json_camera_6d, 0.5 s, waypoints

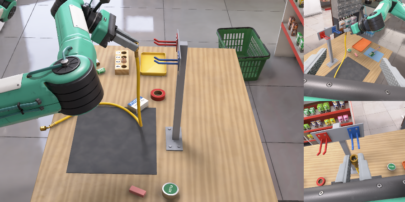R -52 -161 1250, 83 43 35, 1 62 -78, 15. L -307 -457 1375, 54 74 -40, -83 39 -39, 110. Camera 1062, 3 -78 -62
{"right": {"position": [-0.052, -0.161, 1.250], "rotation": [0.553, -0.654, -0.517, 0.009, 0.625, -0.781], "gripper": 0.015}, "left": {"position": [-0.307, -0.457, 1.375], "rotation": [0.132, -0.547, -0.827, -0.830, 0.394, -0.394], "gripper": 0.110}}

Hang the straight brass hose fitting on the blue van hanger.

{"right": {"position": [-0.012, -0.142, 1.261], "rotation": [0.598, -0.627, -0.499, 0.001, 0.623, -0.782], "gripper": 0.000}, "left": {"position": [-0.307, -0.457, 1.375], "rotation": [0.131, -0.546, -0.827, -0.830, 0.395, -0.393], "gripper": 0.110}}
